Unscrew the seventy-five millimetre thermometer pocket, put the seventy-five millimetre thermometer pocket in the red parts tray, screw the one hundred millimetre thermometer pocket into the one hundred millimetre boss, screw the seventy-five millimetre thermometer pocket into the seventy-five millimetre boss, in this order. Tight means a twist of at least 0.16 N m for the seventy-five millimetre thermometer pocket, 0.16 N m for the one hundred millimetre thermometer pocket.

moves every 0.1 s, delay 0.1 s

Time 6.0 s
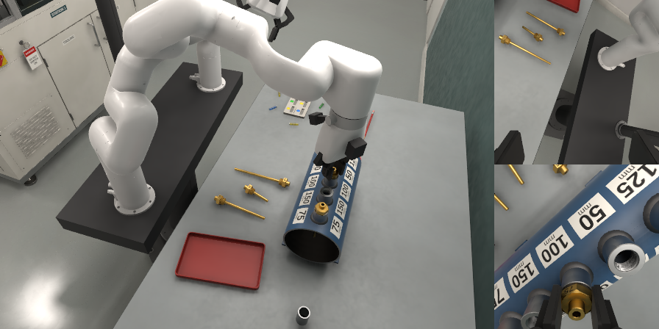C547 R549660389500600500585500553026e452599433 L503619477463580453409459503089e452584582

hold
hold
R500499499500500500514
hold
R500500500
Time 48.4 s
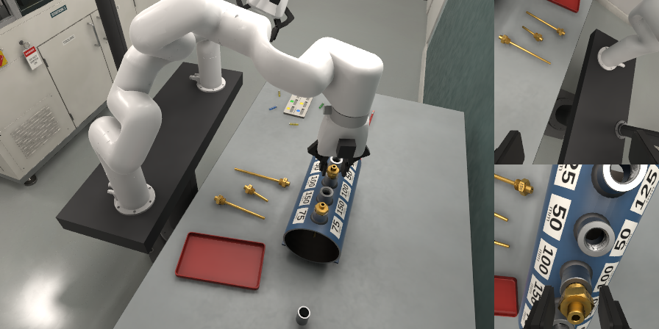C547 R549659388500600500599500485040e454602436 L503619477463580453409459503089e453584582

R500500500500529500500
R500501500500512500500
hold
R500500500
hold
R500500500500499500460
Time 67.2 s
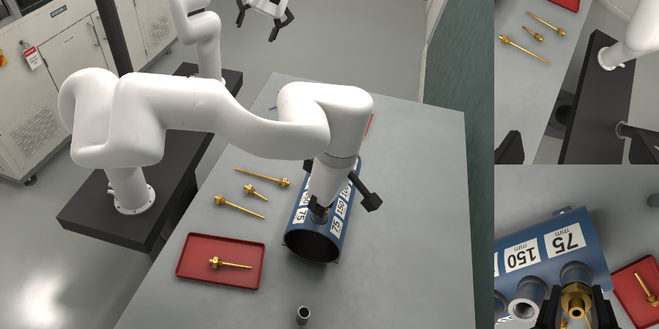C547 R539660363500600500443500418026e433602372 L503619477463580453409459503089e452584582

R500500500500439500500e501512487
R500500500500439500500e502513487
R500500500500438500500e502513488
R500500500500438500500e503513488
R500500500500438500500e503513489
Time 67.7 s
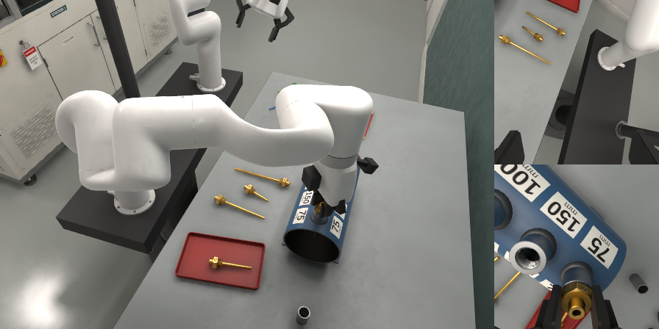C547 R539660363501600500546500411026e433608365 L503619477463580453409459503089e452584582

R500500500500438500500e503513490
R500500500500438500500e504513491
R500500500500438500500e504513491
R500500500500438500500e504513492
R500500500500438500500e504512493
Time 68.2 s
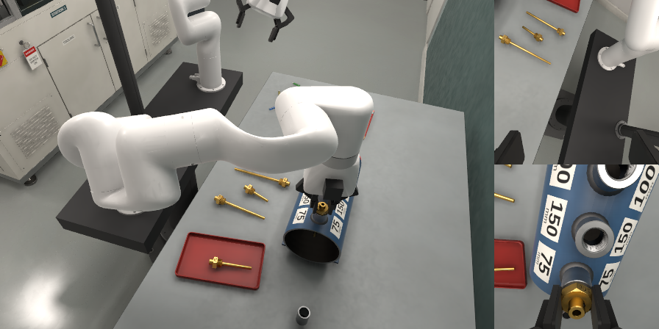C547 R539660363500600500600500501026e434615360 L503619477463580453409459503089e452584582

R500500500500438500500e504512494
R500500500500439500500e504511494
R500500500500442500500e503511495
R500500500500462500500
hold
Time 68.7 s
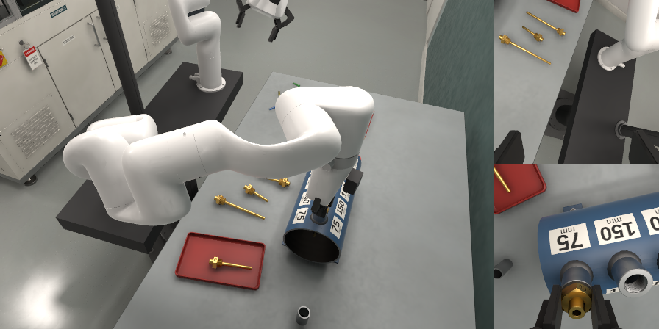C547 R539660363500600500547500588026e437621357 L503619477463580453409459503089e452584582

hold
R500501500500500500500
hold
R500501500500500500514
hold
hold
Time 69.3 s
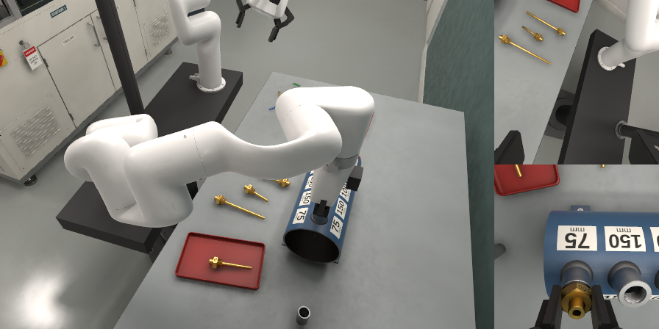C547 R539660363500600500535500594031e437621357 L503619477463580453409459503089e452584582

hold
R500499500500513500500
R500499500500536500500
R500499500500554500500e496491504
R499500500500561500500e496491504
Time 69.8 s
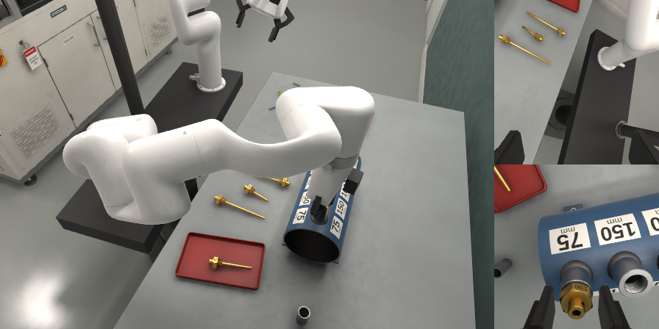C547 R539660363500600500563500578041e436620357 L503619477463580453409459503089e452584582

R500501500500561500500e496490505
R500500500500562500500e496488507
R500500501500561500500e496488508
R499500499500562500500e496488508
R500500500500562500500e496487509
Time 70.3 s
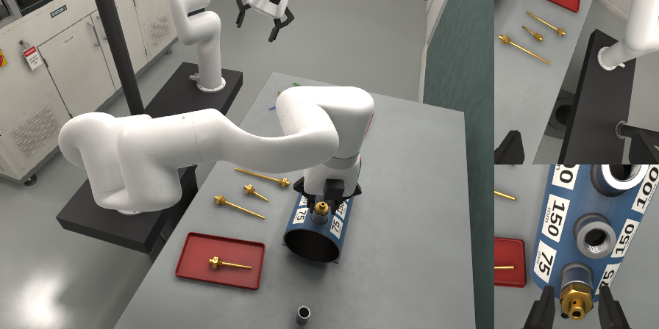C547 R539660362500600500598500481040e435614361 L503619477463580453409459503089e452584582

R500500500500561500500e497487510
R500500500500561500500e497488510
R501500500500562499500e497487511
R500500500500562499500e497487512
R500500500500560500500e498488512
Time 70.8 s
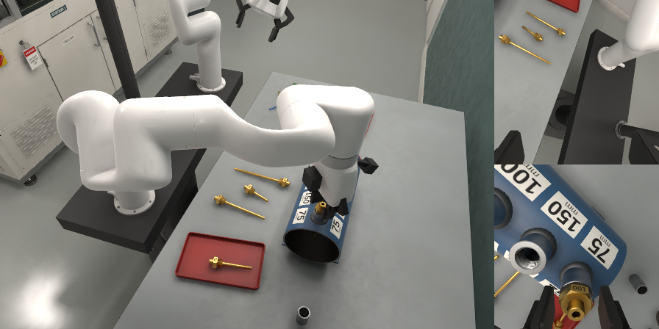C547 R539660362500600500527500404040e433608366 L503619477463580453409459503089e453584582

R500500500500561500500e499488513
R500500501500561500500e499488514
R500499500500561500500e499488514
R500500500500560499500e500489514
R500501500500561500500e500490514
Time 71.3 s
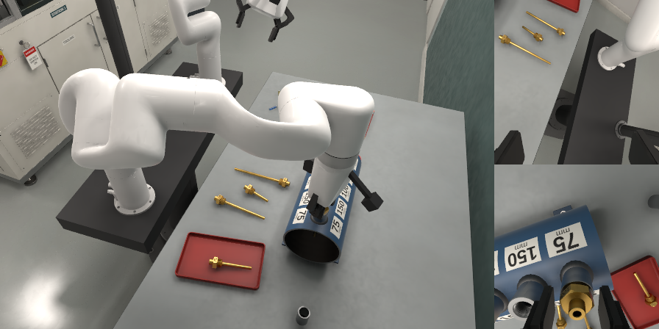C547 R539660363500600500428500431041e433601373 L503619477463580453409459503089e453584582

R500500500500562500500e501490514
R500500500500561500500e501491514
R500499499500561499500e501492514
R500500500500562500500e501493514
R500500500500561500500e502494513
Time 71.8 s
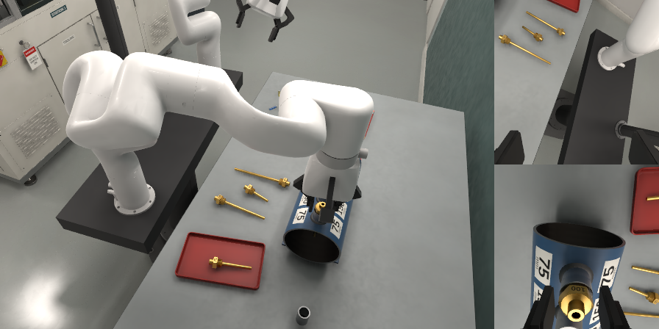C547 R539660363500600500405500532041e434597380 L503619477463580453409459503089e453584582

R500500500500548500500e501495510
R500500500500525500500
hold
R500500499500501500500
hold
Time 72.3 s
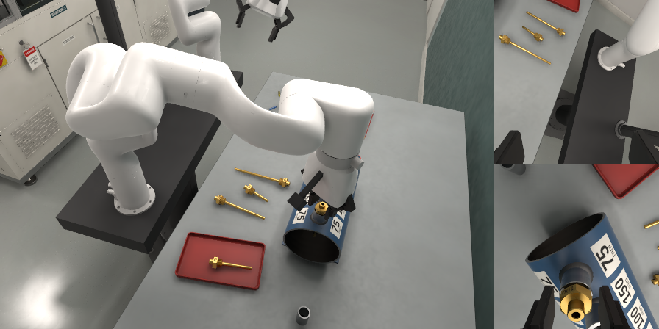C547 R539660363500600500436500577041e434595384 L503619477463580453409459503089e452584582

R500500500
R500500500500499500460
hold
hold
hold
hold
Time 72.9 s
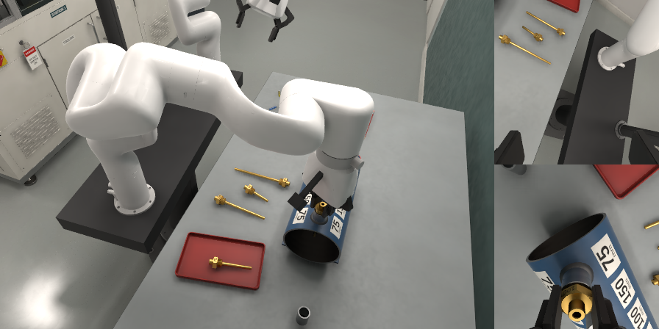C547 R539660362500600500436500577027e434595384 L503619477463580453409459503089e452584582

hold
R500500500500496500500
R500500500500476500500
R500500500500454500500e498504490
R500500500500441500500e497506487
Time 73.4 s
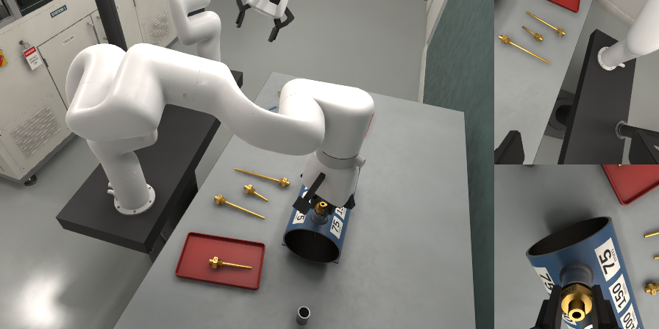C547 R539660362500600500421500561026e434595384 L503619477463580453409459503089e452584582

R500500500500438500500e497507486
R500500500500438500500e497507486
R500500500500439500500e498508485
R500500500500439500500e498509485
R500500500500438500500e498510485
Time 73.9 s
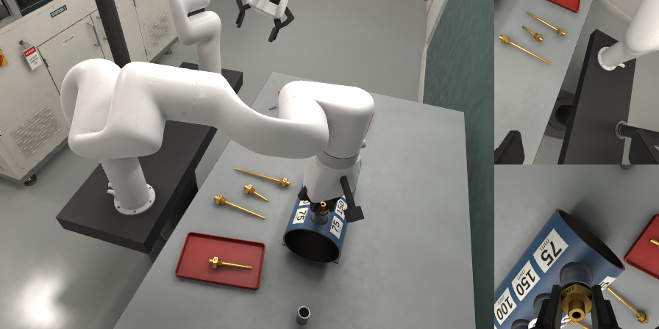C547 R539660362500600500409500459026e433599377 L503619477463580453409459503089e452584582

R500500500500438500500e498511485
R500500500500439500500e499511485
R500500500500438500500e500512486
R500500500500438500500e500512486
R500500500500438500500e501513487
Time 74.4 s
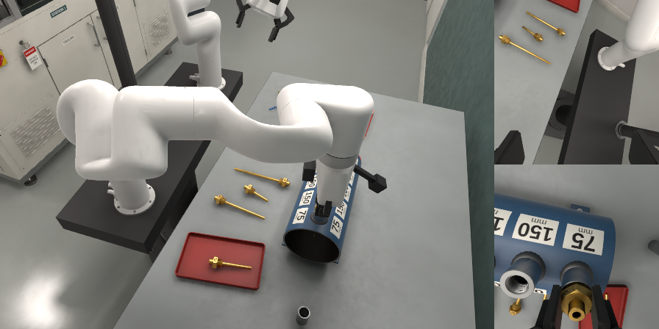C547 R539660363500600500495500400026e433604369 L503619477463580453409459503089e452584582

R500500500500438500500e501513488
R500501500500439500500e502513488
R500501500500439500500e502513489
R500501500500439500500e503513490
R500501500500438500500e503513490
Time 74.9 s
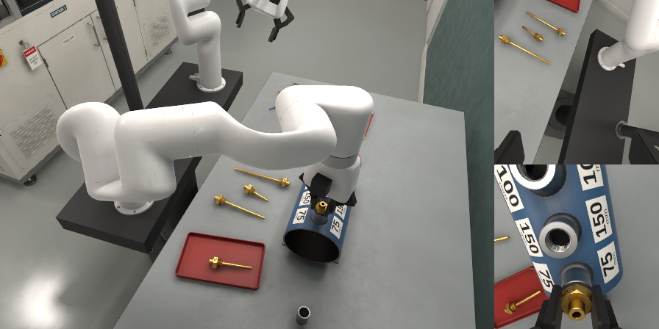C547 R539660363500600500586500449026e434611363 L503619477463580453409459503089e452584582

R500501500500438500500e503513491
R500501500500439500500e504512492
R500501500500438500500e504512493
R500501500500438500500e504512493
R500501500500438500500e504512494
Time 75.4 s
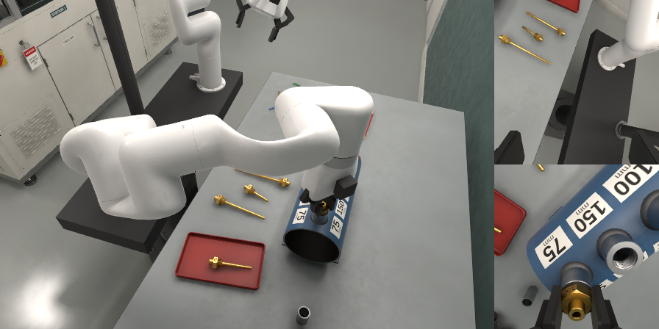C547 R539660363500600500584500554026e435617358 L503619477463580453409459503089e452584582

R500501500500442500500e504511495
R500501500500463500500
R500501500500486500500
hold
hold
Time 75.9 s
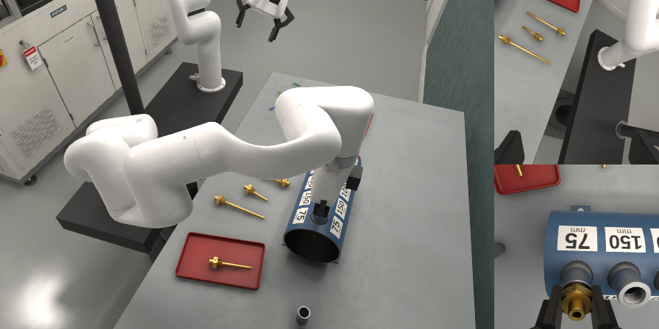C547 R539660363500600500534500594026e437621356 L503619477463580453409459503089e452584582

R500501500500500500514
hold
hold
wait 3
R500499500500504500500
R500499500500524500500
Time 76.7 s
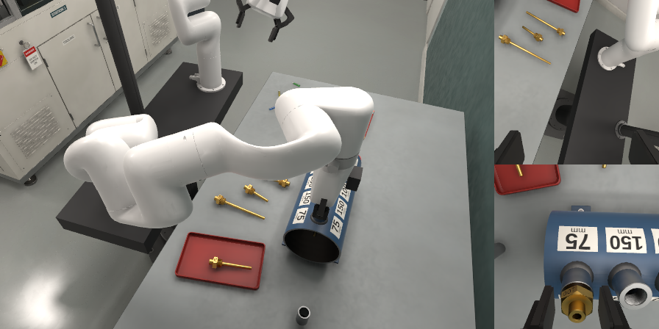C547 R539660363500600500534500594040e437621356 L503619477463580453409459503089e452584582

R500500500500546500500e497492504
R500500500500558500500e497491505
R500500500500562500500e497490506
R500499500500561500500e496488507
R500500500500561500500e496488507
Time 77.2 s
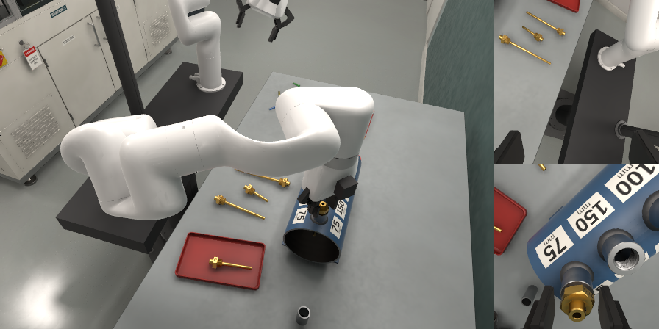C547 R539660363500600500594500535040e435617358 L503619477463580453409459503089e452584582

R500501500500561500500e496488507
R500500500500562500500e496488508
R500500501500562500500e497487509
R500500500500562499500e497487510
R500500500500561500500e497488510
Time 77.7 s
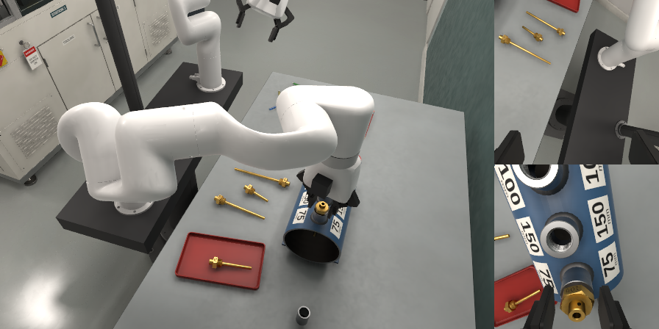C547 R539660363500600500574500433040e434611363 L503619477463580453409459503089e453584582

R500499499500561500500e498488511
R501500500500561499500e498488512
R500500500500561499500e498487513
R500500500500562500500e499487514
R500500500500561500500e500488514
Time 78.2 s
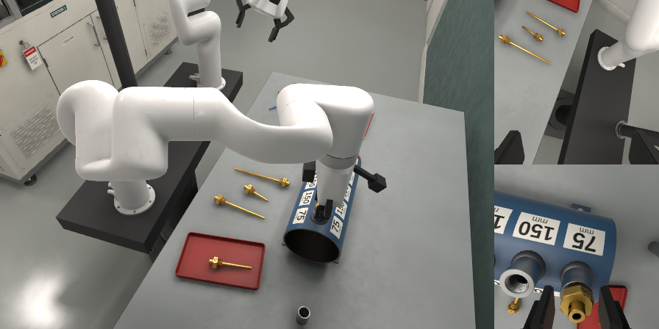C547 R539660362500600500475500403041e433605369 L503619477463580453409459503089e453584582

R500500500500561500500e499489514
R500500500500561499500e500489514
R500500500500562500500e500490514
R500500501500561500500e501491514
R500500500500561500500e501491514
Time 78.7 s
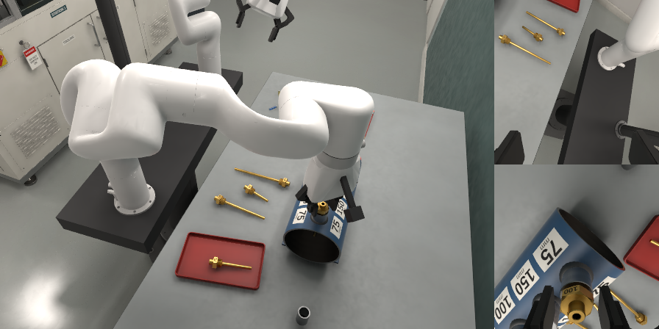C547 R539660363500600500403500478040e433599376 L503619477463580453409459503089e453584582

R500500500500561500500e501492514
R500499500500561499500e501493513
R500500500500557499500
R500500500500536500500
R500500500500515500500
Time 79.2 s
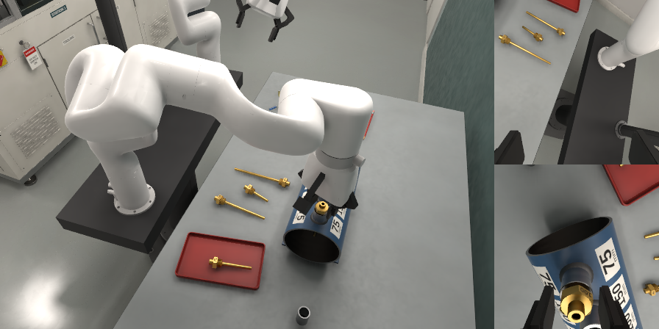C547 R539660363500600500431500572040e434595383 L503619477463580453409459503089e453584582

hold
hold
hold
hold
R500500500500500500460
hold
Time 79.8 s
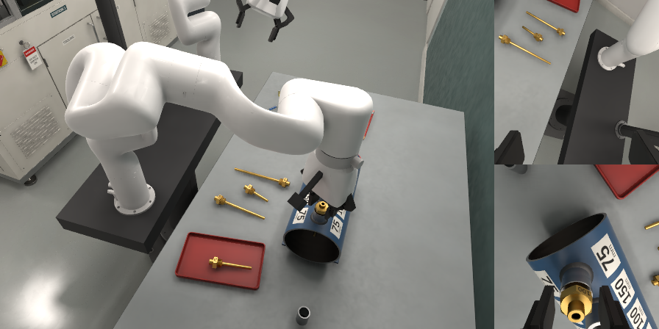C547 R539660363500600500435500576041e434595384 L503619477463580453409459503089e452584582

hold
hold
R500500500500495500500
R500500500500475500500
R500500500500454500500e499505489
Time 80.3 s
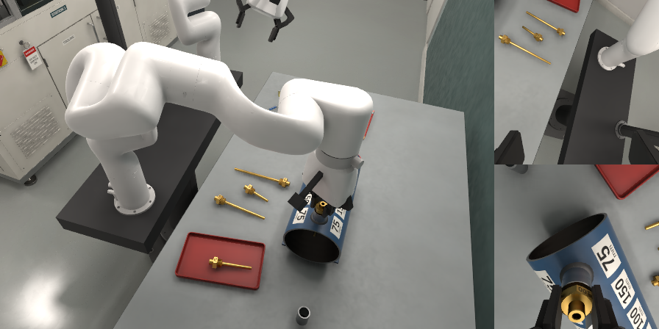C547 R539660363500600500434500575026e434595384 L503619477463580453409459503089e452584582

R500500500500442500500e498507486
R500500500500439500500e498508485
R500500500500439500500e499508486
R500501500500438500500e499509486
R500501500500438500500e499510485
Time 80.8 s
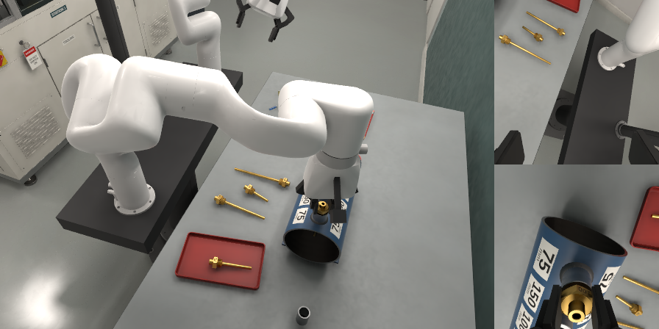C547 R539660363500600500401500489026e433598378 L503619477463580453409459503089e452584582

R500501500500439500500e499511485
R500501500500439500500e499511485
R500501500500438500500e500512485
R500501500500439500500e500512486
R500501500500439500500e500512486
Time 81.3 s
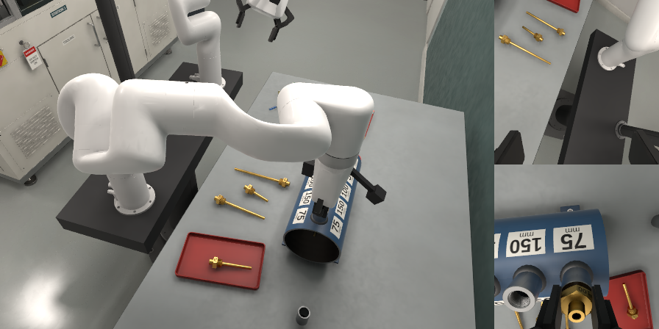C547 R539660363500600500465500406026e433603370 L503619477463580453409459503089e452584582

R500501500500438500500e501513487
R500501500500438500500e501513487
R500501500500439500500e501513488
R500501500500439500500e502513489
R500501500500439500500e502513490
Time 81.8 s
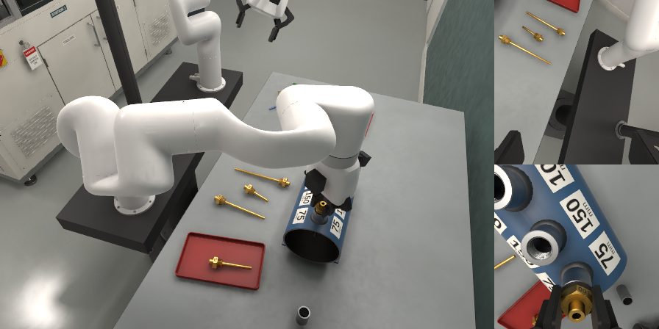C547 R539660363500600500566500425026e434610364 L503619477463580453409459503089e452584582

R500501500500438500500e502513490
R500501500500439500500e502513491
R500501500500438500500e503513492
R500501500500439500500e503512492
R500501500500439500500e503512493
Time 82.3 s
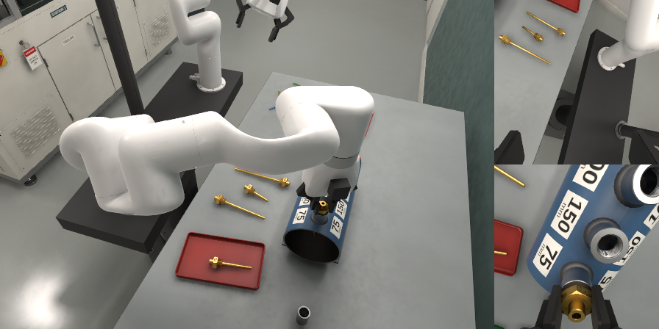C547 R539660363500600500597500525026e435616359 L503619477463580453409459503089e452584582

R500501500500439500500e503511494
R500501500500442500500e503510495
R500501500500462500500
hold
R500501500500498500500
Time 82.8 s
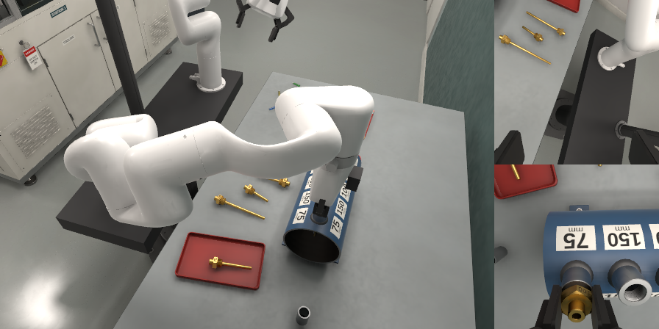C547 R539660363500600500536500593026e437621357 L503619477463580453409459503089e452584582

hold
hold
R500501500500500500514
hold
hold
hold
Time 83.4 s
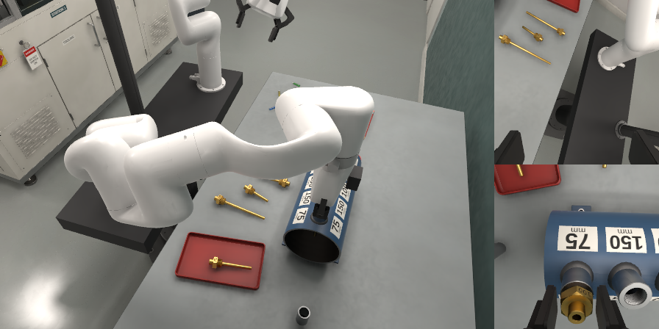C547 R539660363500600500534500594040e437621357 L503619477463580453409459503089e452584582

R500499500500513500500
R500499500500536500500
R500499500500554500500e497492504
R500500500500560500500e496491504
R500501499500560500500e496490505
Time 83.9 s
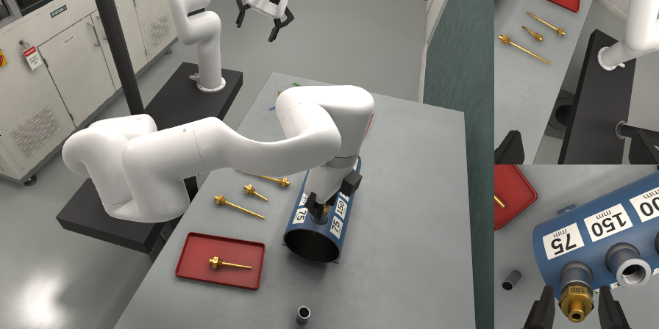C547 R539660363500600500577500563040e436619358 L503619477463580453409459503089e452584582

R500499500500561499500e495488506
R500500501500562499500e496488507
R500500500500562500500e497488508
R500500500501561500500e497488509
R500499500501561500500e497488509
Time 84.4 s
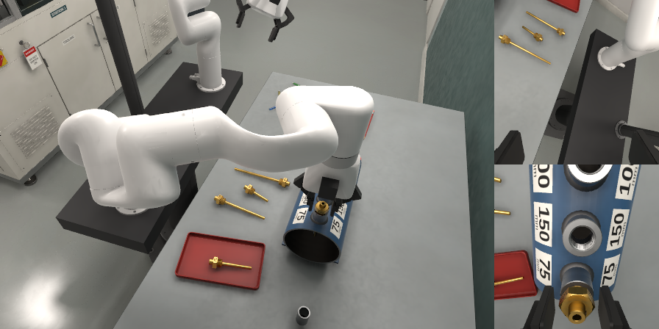C547 R539660363500600500592500460040e434613361 L503619477463580453409459503089e452584582

R500500500500561500500e497488510
R501500501500561500500e497487511
R500500501500560500500e497487512
R500500499500561500500e497487512
R500500500500562500500e498488513
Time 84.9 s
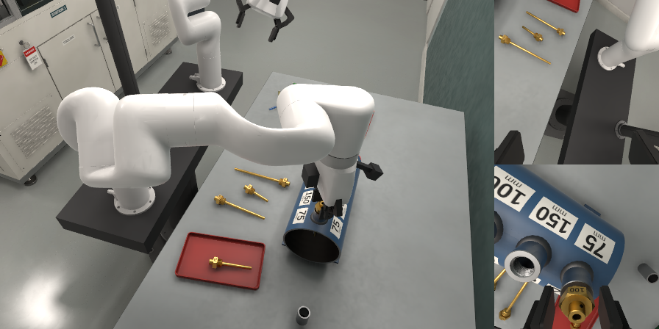C547 R539660363500600500508500400040e433607367 L503619477463580453409459503089e453584582

R500500500500562500500e498488513
R500500500500561500500e499488514
R500500500500562500500e499489514
R500499501500561500500e500489514
R500500500500562500500e500490515
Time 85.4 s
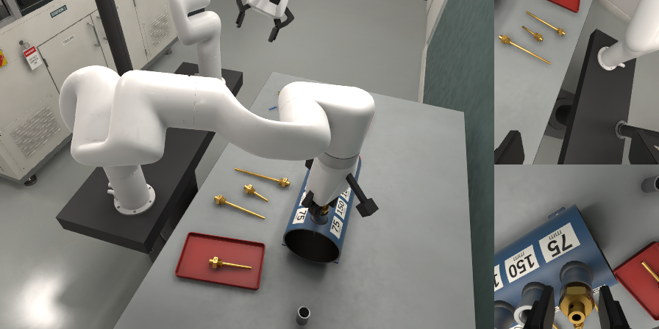C547 R539660363500600500415500447041e433601374 L503619477463580453409459503089e453584582

R500500499500562500500e500491514
R500500500500561500500e501492514
R500499500499560500500e501492514
R500500500499561500500e501493513
R500500500500548500500
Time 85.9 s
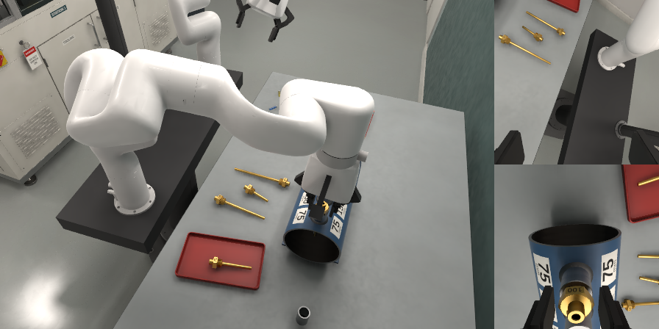C547 R539660363500600500414500550040e434596381 L503619477463580453409459503089e453584582

R500500499500526500500
hold
hold
hold
R500500500500500500460
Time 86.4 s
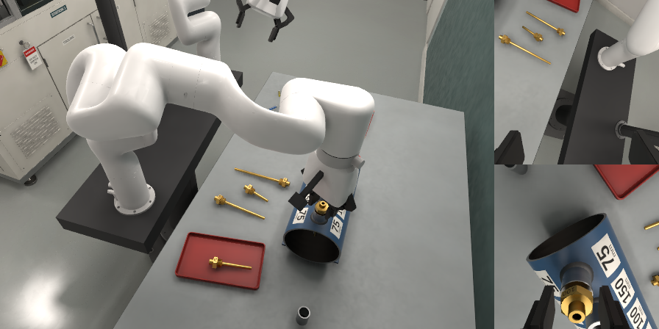C547 R539660362500600500435500576041e435595384 L503619477463580453409459503089e452584582

hold
hold
hold
R500500500500496499500
R500500500500475500500
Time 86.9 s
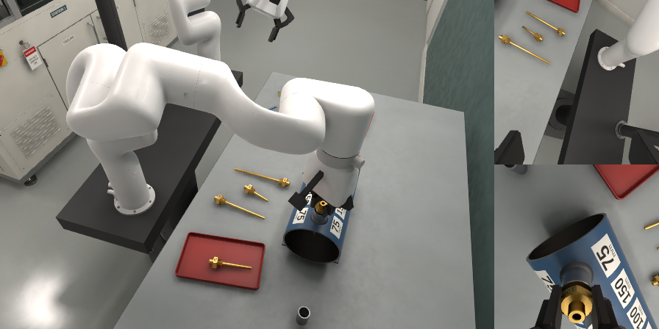C547 R539660363500600500435500576026e435595384 L503619477463580453409459503089e452584582

R500500500500453500500e498505490
R500500500500442500500e497506486
R500500500500439500500e497507485
R500500500500438500500e498508486
R500500500500438500500e498509486
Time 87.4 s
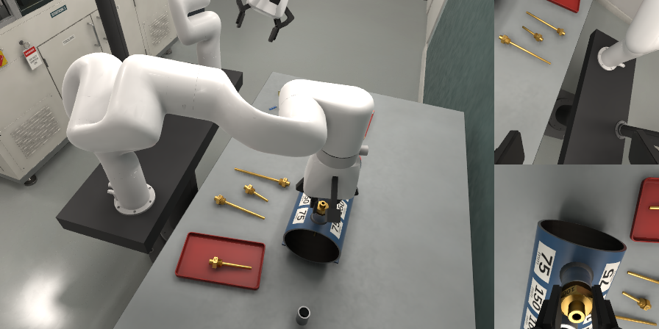C547 R539660363500600500400500500026e434597379 L503619477463580453409459503089e452584582

R500500500500439500500e498509485
R500500500500438500500e499510485
R500500500500438500500e499511485
R500500500500439500500e500512485
R500500500500439500500e501512486
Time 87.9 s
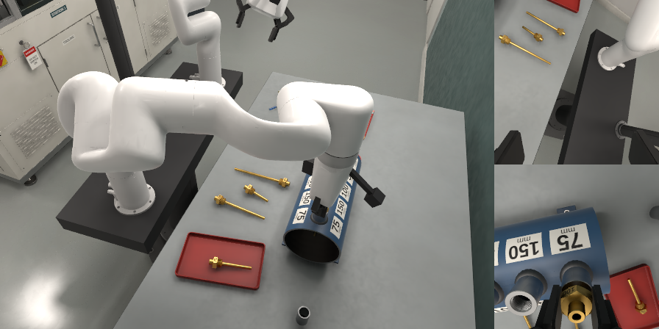C547 R539660363500600500455500411026e433602372 L503619477463580453409459503089e452584582

R500500500500439500500e501512487
R500500500500438500500e502513487
R500500500500439500500e502513488
R500500500500439500500e502513489
R500500500500438500500e503513490
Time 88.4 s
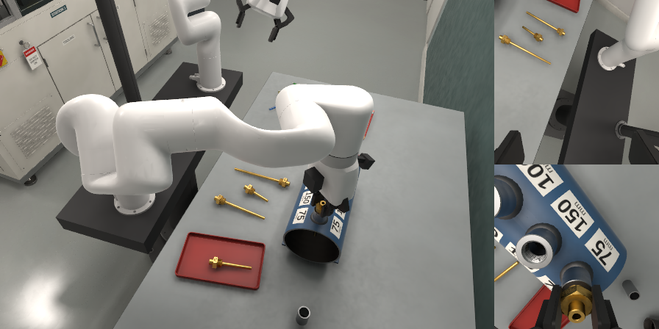C547 R539659363500600500558500418026e433609365 L503619477463580453409459503089e452584582

R500500500500439500500e503513490
R500500500500439500500e503513491
R500500500500439500500e503512492
R500500500500439500500e503512493
R500500500500438500500e504512493
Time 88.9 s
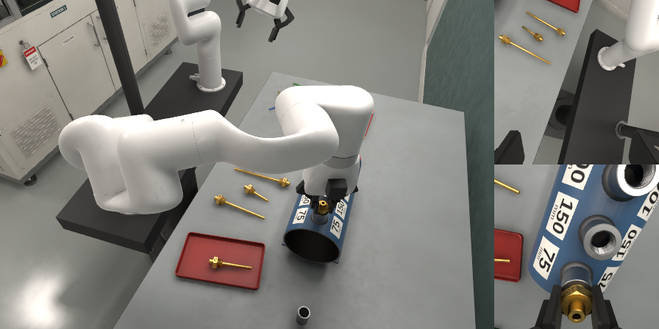C547 R539659363500600500599500513026e435615360 L503619477463580453409459503089e452584582

R500500500500439500500e504512493
R500500500500439500500e504511494
R500500500500442500500e503510495
R500500500500463500500
R500501500500485500500
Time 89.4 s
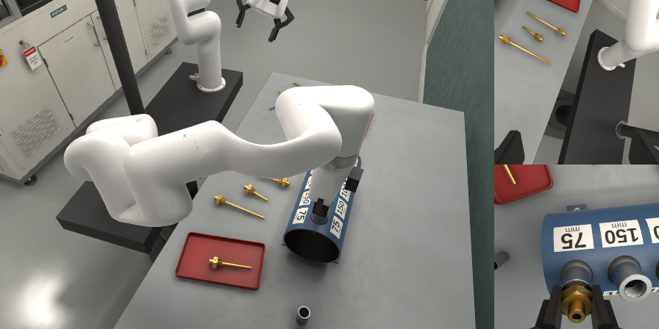C547 R539659363500600500539500592026e437621357 L503619477463580453409459503089e452584582

hold
hold
R500501500500500500514
hold
hold
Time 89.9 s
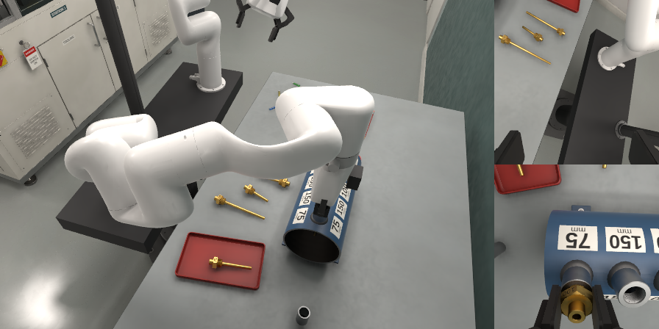C547 R539659362500600500533500594033e437621357 L503619477463580453409459503089e452584582

hold
R500499500500504500500
R500499500500524500500
R500500500500546500500e497492503
R500500500500558500500e496491504
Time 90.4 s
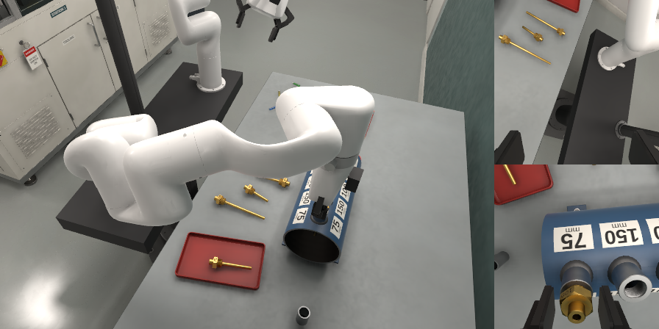C547 R539659363500600500553500585040e437620357 L503619477463580453409459503089e452584582

R500500500500562500500e496490505
R500499500500562500500e496489506
R500500500500561500500e496488507
R500500499500562500500e496488507
R500500500500561500500e496488508
